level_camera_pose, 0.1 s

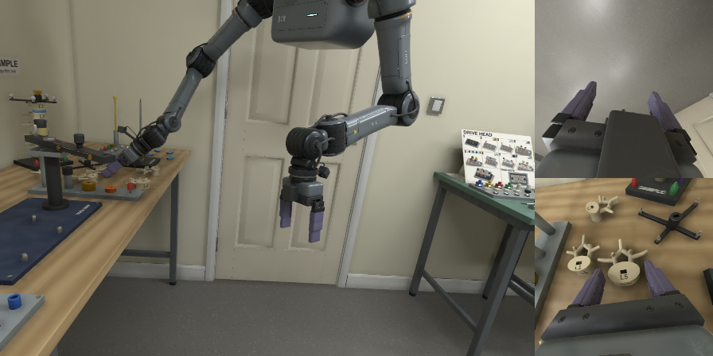R -548 368 1116, -74 64 -19, -25 0 97, 70. L 113 329 690, 6 99 -9, -58 11 81, 94. Base. Camera 1213, 3 29 96, 99 -11 0
R363592529426564481475500597070 L528582422506599491442511581094 B500500500

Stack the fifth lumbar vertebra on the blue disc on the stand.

R363593529
